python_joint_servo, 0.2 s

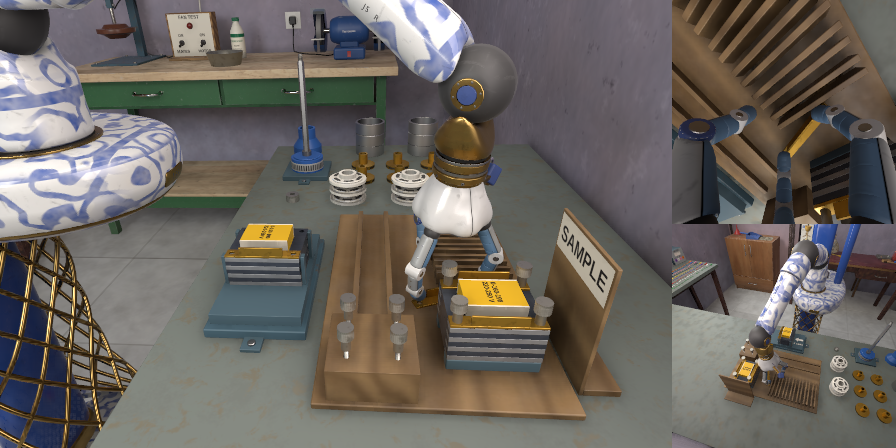R joints 6 67 -12 64 22 56 44, 625 -90 22, -5 14 -99, 36 -92 -15, 71, tips 0 -44 147, 38 22 147, -38 22 146. Torso joints 576. Base. Camera 541 -579 355, -9 88 -47, 100 8 -3
arm.servo_j([0.104, 1.162, -0.207, 1.123, 0.384, 0.984, 0.774])
arm.gripper.move(0.071)
arm.move_thumb(0.000, -0.044, 0.147)
arm.move_index(0.038, 0.022, 0.147)
arm.move_middle(-0.038, 0.022, 0.146)
torso.move(0.576)
base.move(0.000, 0.000, 0.000)

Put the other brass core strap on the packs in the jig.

arm.gripper.move(0.064)
arm.move_thumb(0.000, -0.039, 0.147)
arm.move_index(0.034, 0.020, 0.147)
arm.move_middle(-0.034, 0.020, 0.146)
